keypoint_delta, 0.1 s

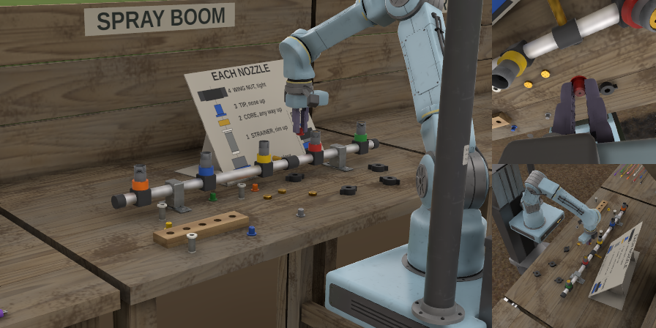R 135 412 1824, 1 100 0, 86 -1 51, 12. Base. Camera 1375, 0 27 96, 100 -1 0

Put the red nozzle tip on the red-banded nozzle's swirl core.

R525492544504500503496500498 B500500500
